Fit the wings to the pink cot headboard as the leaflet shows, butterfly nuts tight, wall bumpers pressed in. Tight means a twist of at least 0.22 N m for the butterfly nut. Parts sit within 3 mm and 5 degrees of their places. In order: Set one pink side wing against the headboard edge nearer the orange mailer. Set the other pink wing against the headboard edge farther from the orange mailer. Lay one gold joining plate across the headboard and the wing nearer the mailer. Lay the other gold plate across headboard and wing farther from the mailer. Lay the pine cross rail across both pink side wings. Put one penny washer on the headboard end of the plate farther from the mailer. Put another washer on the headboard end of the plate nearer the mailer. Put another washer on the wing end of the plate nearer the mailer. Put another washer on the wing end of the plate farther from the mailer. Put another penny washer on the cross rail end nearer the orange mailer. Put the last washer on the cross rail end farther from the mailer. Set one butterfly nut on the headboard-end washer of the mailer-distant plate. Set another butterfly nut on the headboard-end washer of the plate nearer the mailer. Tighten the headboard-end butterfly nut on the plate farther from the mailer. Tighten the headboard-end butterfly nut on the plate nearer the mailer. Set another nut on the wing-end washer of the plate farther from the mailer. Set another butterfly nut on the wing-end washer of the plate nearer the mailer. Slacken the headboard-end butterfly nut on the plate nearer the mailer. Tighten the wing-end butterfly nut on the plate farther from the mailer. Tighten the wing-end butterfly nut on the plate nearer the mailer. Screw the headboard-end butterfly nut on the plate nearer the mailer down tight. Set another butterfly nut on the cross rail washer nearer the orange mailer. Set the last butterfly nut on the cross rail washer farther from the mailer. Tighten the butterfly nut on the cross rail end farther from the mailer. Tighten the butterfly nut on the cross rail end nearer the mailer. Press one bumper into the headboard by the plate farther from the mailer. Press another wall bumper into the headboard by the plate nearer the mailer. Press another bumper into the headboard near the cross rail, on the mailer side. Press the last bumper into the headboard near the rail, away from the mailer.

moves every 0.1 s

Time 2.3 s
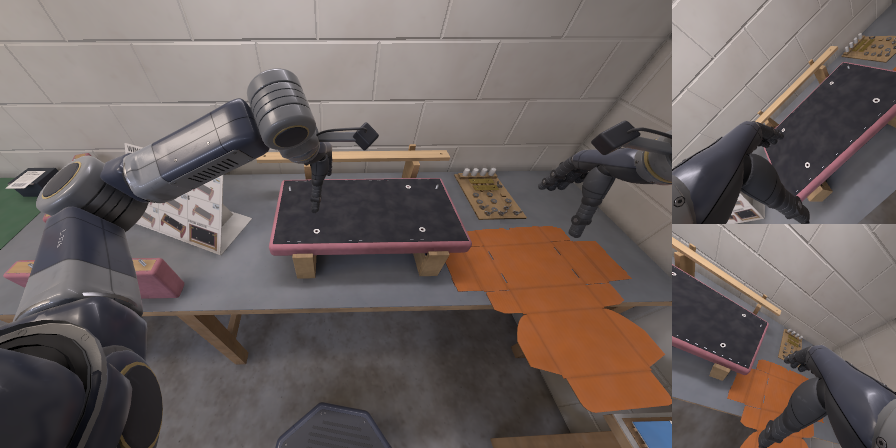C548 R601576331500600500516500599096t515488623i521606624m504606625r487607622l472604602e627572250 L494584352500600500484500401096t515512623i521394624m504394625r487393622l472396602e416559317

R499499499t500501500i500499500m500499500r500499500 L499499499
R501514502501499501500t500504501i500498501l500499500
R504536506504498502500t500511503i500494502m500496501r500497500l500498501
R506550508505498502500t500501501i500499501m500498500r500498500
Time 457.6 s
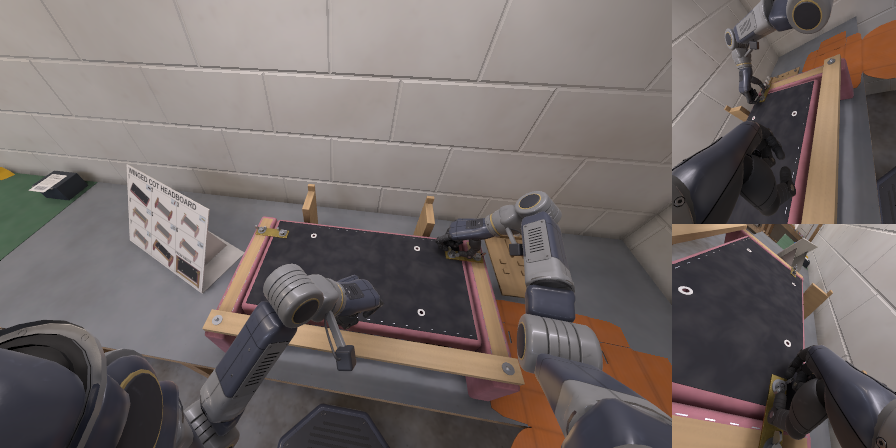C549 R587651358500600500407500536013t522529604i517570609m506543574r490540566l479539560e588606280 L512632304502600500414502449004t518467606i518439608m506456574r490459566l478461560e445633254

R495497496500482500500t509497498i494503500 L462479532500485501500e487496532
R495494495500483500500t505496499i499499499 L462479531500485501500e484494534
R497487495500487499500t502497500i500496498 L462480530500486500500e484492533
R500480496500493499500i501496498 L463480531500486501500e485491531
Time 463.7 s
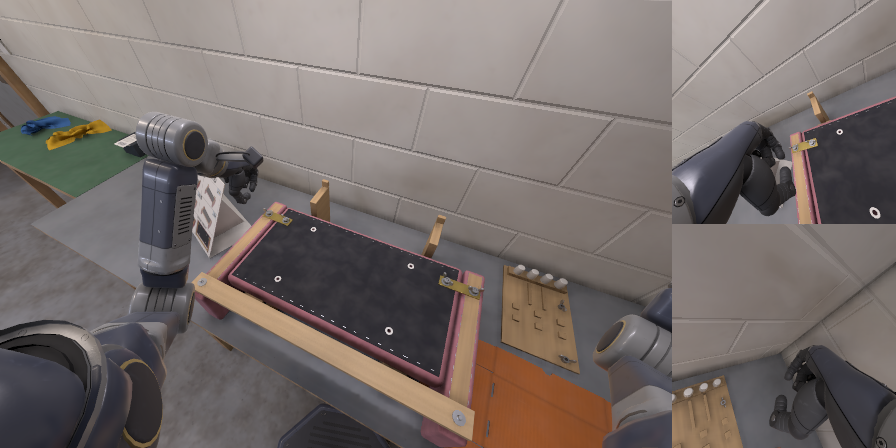C548 R676598324499600499598501522013t518527606i517567607m506544574r490540566l479539560e606594271 L450598362500600500484500401004t518467606i518439608m506456574r490459566l478461560e420609300

B504472525
B502484515
hold
hold
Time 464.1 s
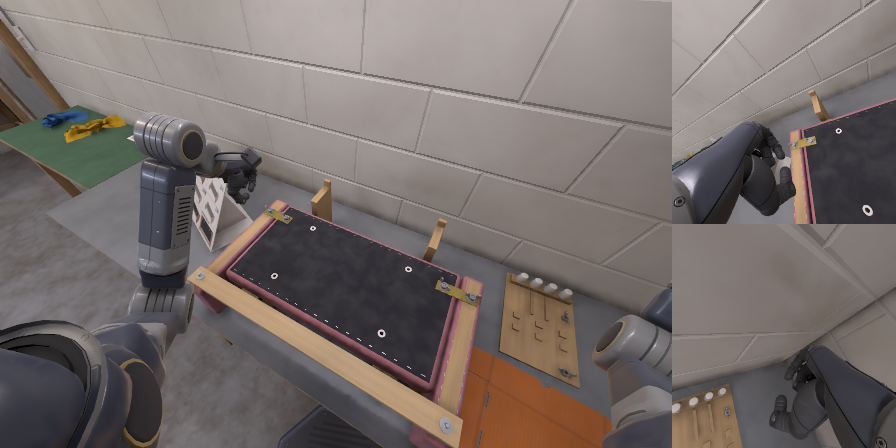C549 R675598324500600499598501522013t518527606i517567607m506544574r490540566l479539560e608594272 L450598362500600500484500401004t518467606i518439608m506456574r490459566l478461560e421609298

hold
hold
hold
hold
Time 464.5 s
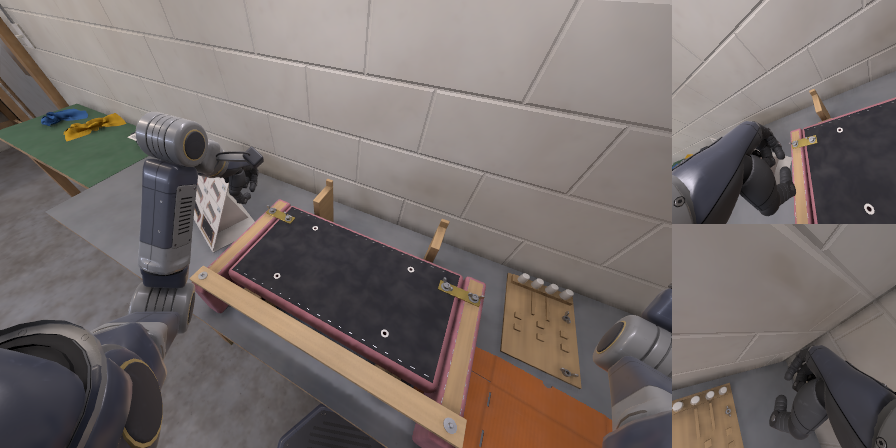C549 R676598324500600499598500522013t518527606i517567607m506544574r490540566l479539560e609594272 L451598362500600500484500401004t518467606i518439608m506456574r490459566l478461560e423609298

hold
hold
hold
hold
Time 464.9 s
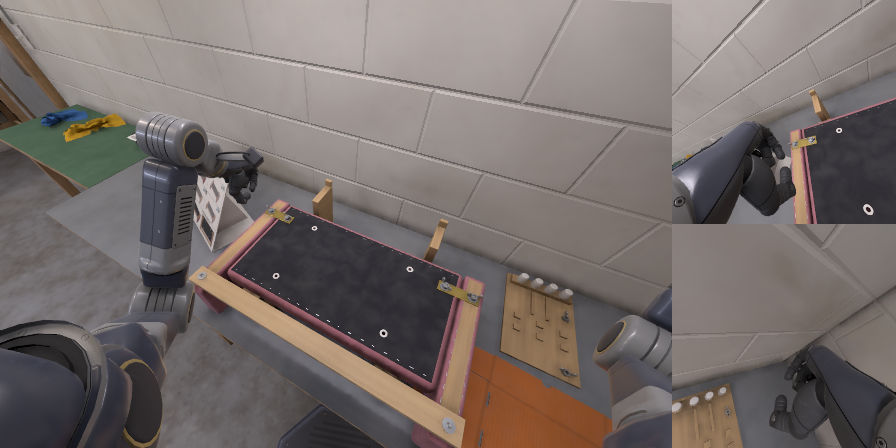C548 R676598324500600499598500522013t518527606i517567607m506544574r490540566l479539560e609594272 L451598362500600500484500401004t518467606i518439608m506456574r490459566l478461560e423609298

R499500499 L499501499
R500506499e500505501 L500506499e500506501
R500514499e500514501 L500514499e500514501
R499521499e499520501 L499521499e501520500
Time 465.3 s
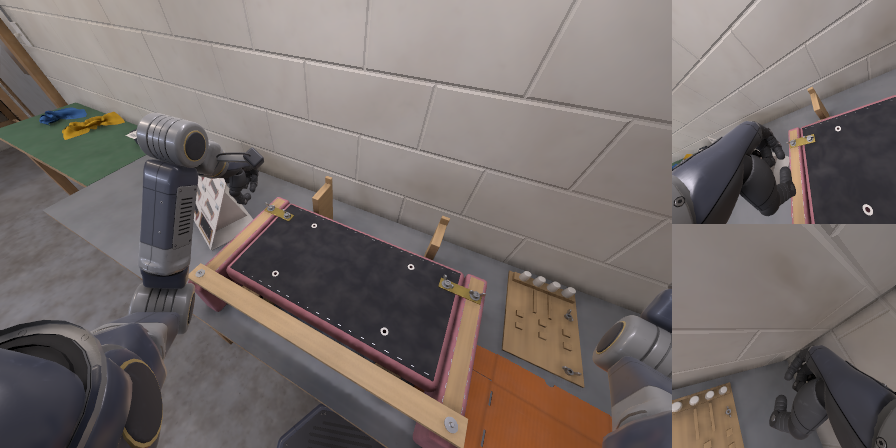C548 R676598324500600499598500522013t518527606i517567607m506544574r490540566l479539560e609593272 L451598362500600500484500401004t518467606i518439608m506456574r490459566l478461560e422608298

R498524499e499522500 L499524499e501523498
R498522499e499522500 L499523499e501522498
R499519498e500519501 L499520499e500520500
R499517499e500518501 L499517498e500518502
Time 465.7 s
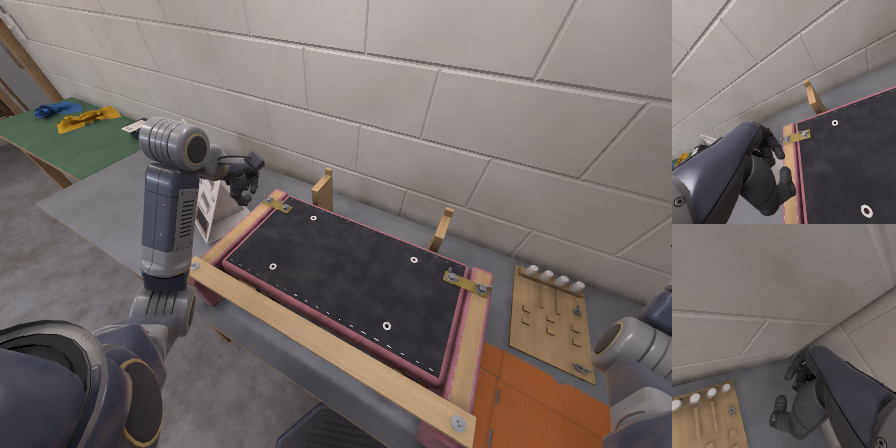C549 R676599324500600499598500522013t518527606i517567607m506544574r490540566l479539560e609594271 L451600362500600500484500401004t518467606i518439608m506456574r490459566l478461560e423609297

R499513499e502515502 L499513498e499515505
Le500508505
hold
hold
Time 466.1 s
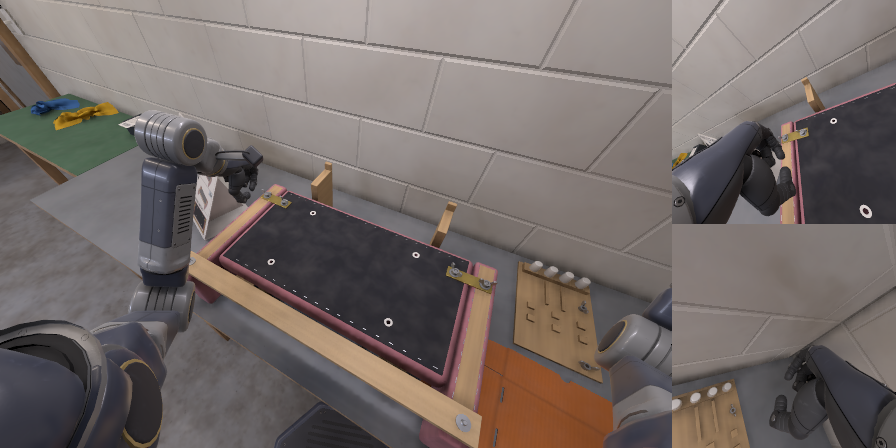C549 R676597324500600499598500522013t518527606i517567607m506544574r490540566l479539560e609593272 L451597362500600500484500401004t518467606i518439608m506456574r490459566l478461560e423609299

R499500498
hold
R499503499
R499521499
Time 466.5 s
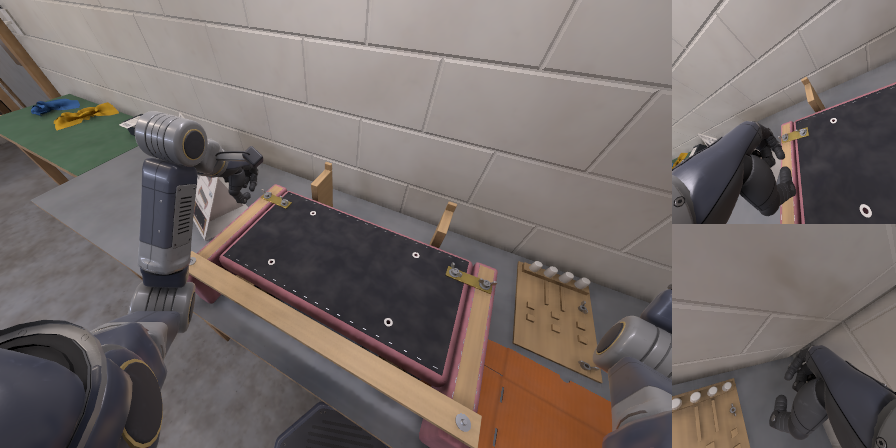C548 R676599324500600499598500522013t518527606i517567607m506544574r490540566l479539560e609594272 L451598362500600500484500401004t518467606i518439608m506456574r490459566l478461560e423609299

R499540498
R499549497
R499550498 L500500499
R498550498
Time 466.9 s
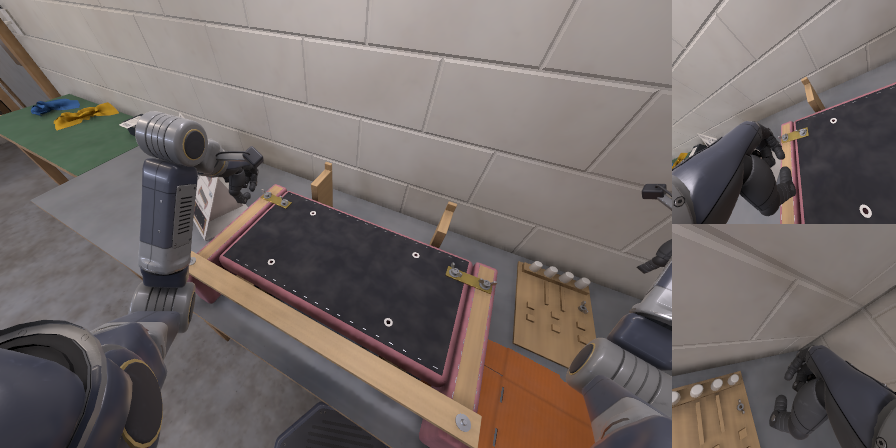C548 R676621323500600499598501522013t518527606i517567607m506544574r490540566l479539560e603605267 L451598362500600500484500401004t518467606i518439608m506456574r490459566l478461560e423609299

R498549497
R498549497
R498549498
R499549498
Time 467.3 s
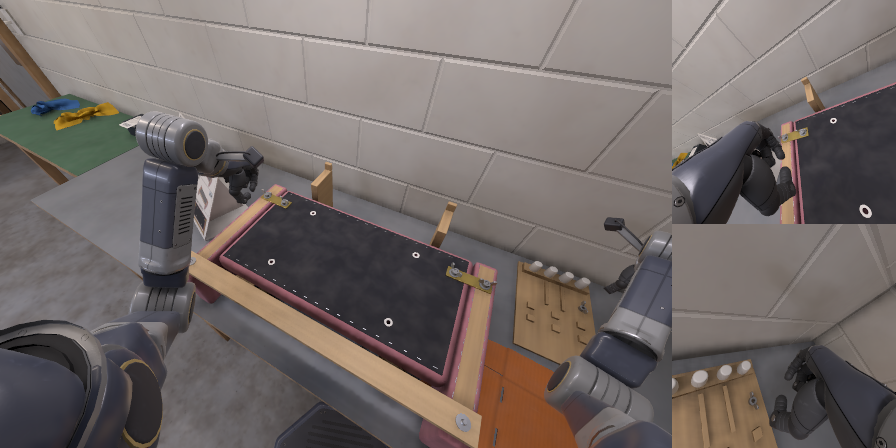C548 R675644323499600499598501522013t518527606i517567607m506544574r490540566l479539560e597613263 L451598362500600500484500401004t518467606i518439608m506456574r490459566l478461560e423609299

R499549498
R499549498
R498545498
R498526498
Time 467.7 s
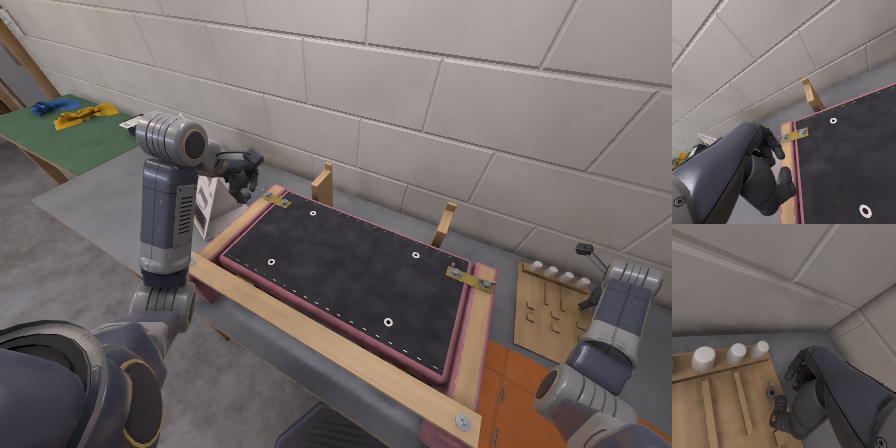C549 R675664322499600499598501522013t518527606i517567607m506544574r490540566l479539560e594617261 L451598362500600500484500401004t518467606i518439608m506456574r490459566l478461560e423609299

R499507499
R499499499
hold
R499500499500499500500
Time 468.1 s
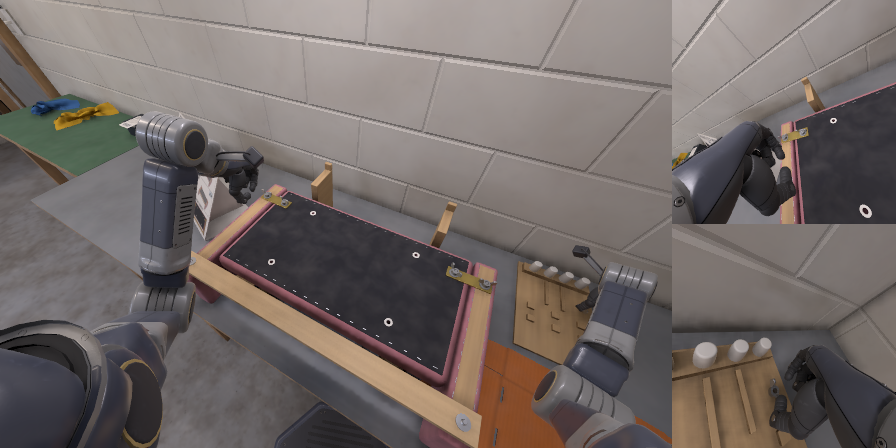C548 R675665322500600499597500522013t518527606i517567607m506544574r490540566l479539560e593617261 L451598362500600500484500401004t518467606i518439608m506456574r490459566l478461560e423609299

R500507500
R499514500500499500500
R498513500500498500500
R499510499
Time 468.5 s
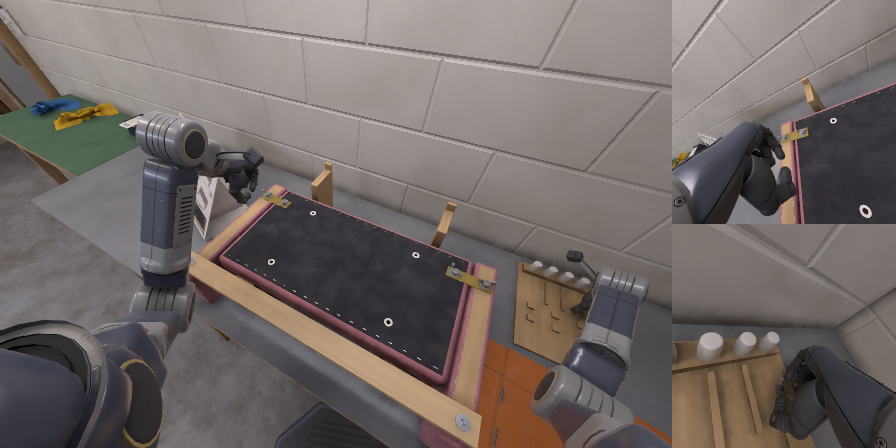C549 R675670323499600499597501525013t518527606i517567607m506544574r490540566l479539560e593617261 L451598362500600500484500401004t518467606i518439608m506456574r490459566l478461560e423609299

R499506499
R499503499
R499502499
hold
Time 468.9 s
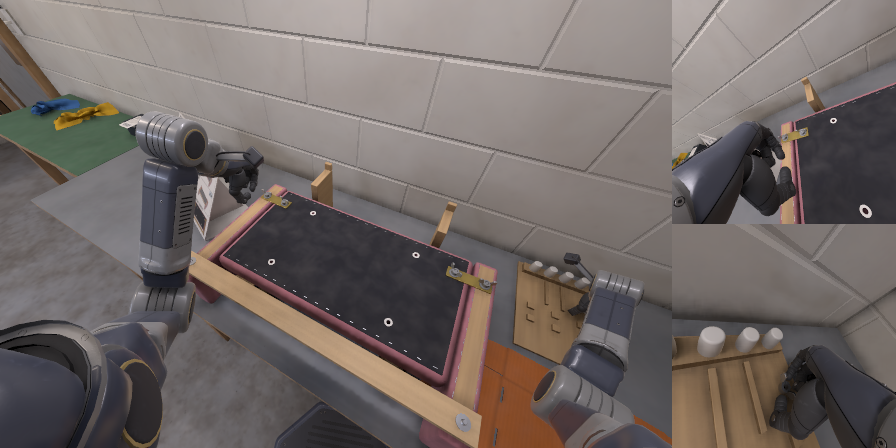C548 R675672323500600499597501525013t518527606i517567607m506544574r490540566l479539560e593617261 L451598362500600500484500401004t518467606i518439608m506456574r490459566l478461560e423609299

hold
Rt500503501i500496501
Rt500504501
Rt500504500i501495500
Rt500503500i501495500
Rt500502500i501495500
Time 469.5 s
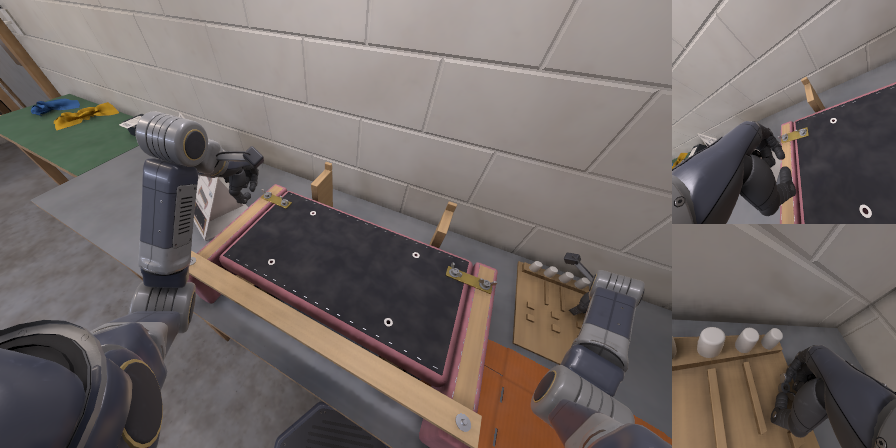C548 R675672323500600499597501525007t518531607i518562608m506543574r490540566l479539560e593617261 L451598362500600500484500401004t518467606i518439608m506456574r490459566l478461560e423609299

Rt500502500i500495500
Rt500499499i500499499r500500499
Rt500502498i500498498m500500498r500500497l500500498
Rt501503498i501497498m500500497l500500497
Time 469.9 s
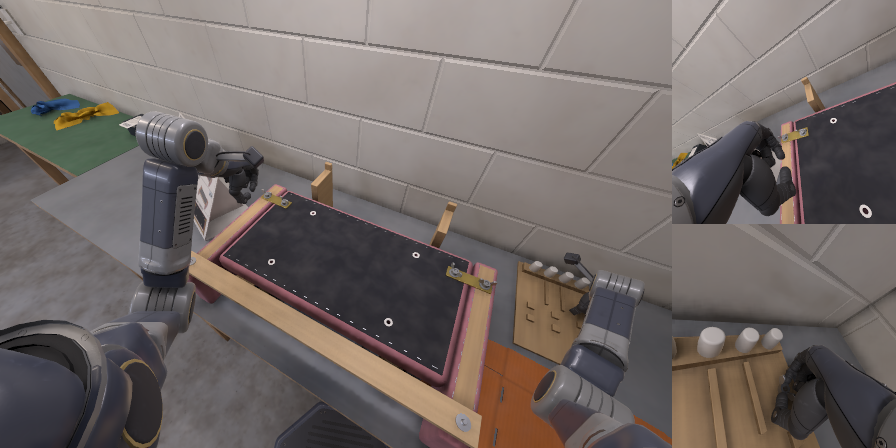C548 R675672323500600499597501525005t517531606i518559607m506544573r490540565l479539559e593617261 L451598362500600500484500401004t518467606i518439608m506456574r490459566l478461560e423609299

Rt501505498i501496498m500500497r500500497
Ri501495499m500500497r500500497l501500497
Rm500500497r500500497
Rm500500497r500500497l501501498
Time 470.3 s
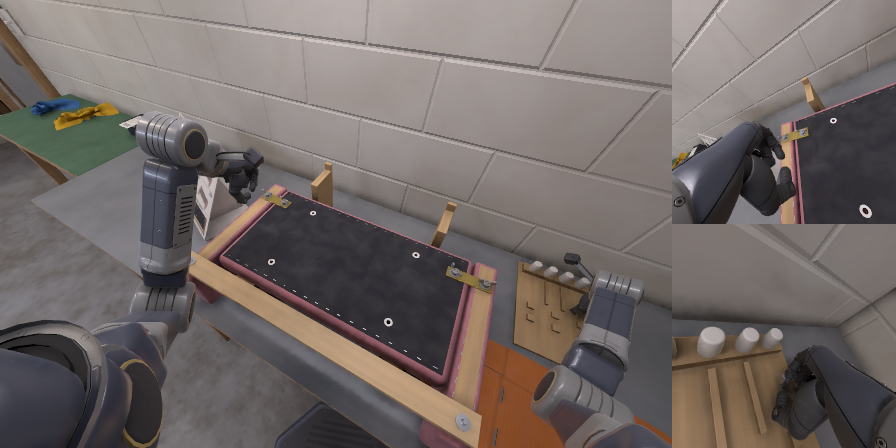C548 R675672323500600499597501525003t518533606i519559608m506544569r490540562l479539555e593617261 L451598362500600500484500401004t518467606i518439608m506456574r490459566l478461560e423609299

Rm500500497r500500497l500500498
hold
R500497499i501495497m500500497r500501497l500500498 L508502505500498500500t500501500i500499500
R500494499 L522505516500494500500
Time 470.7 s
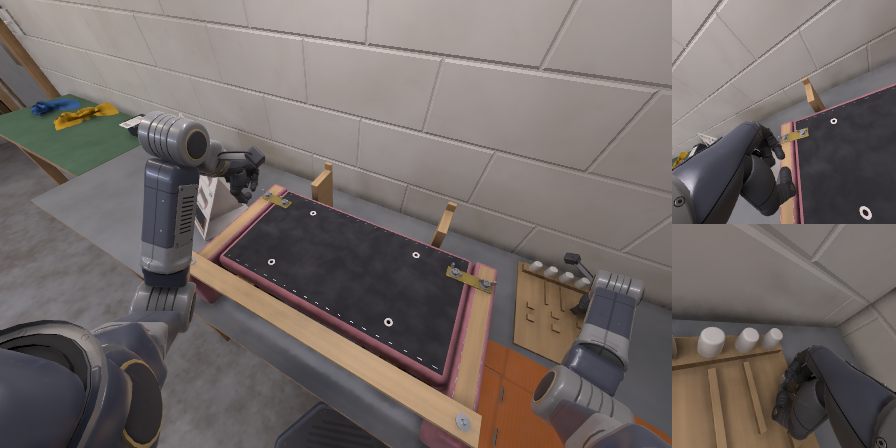C548 R675672323500600499597501525003t518533606i519559608m506544567r490540559l479539554e593617261 L451598362500600500485500401004t518467606i518439608m506456574r490459566l478461560e424609299

R498490500 L533508524500491500500t500502500i500498500
R495487500500498500500m500501498r499501499l500501499 L536509525500490500500
R485481502500494500500e495506492 L536509525501490500500t500503500i500498500
R470474505500489500500 L535508525501490500500
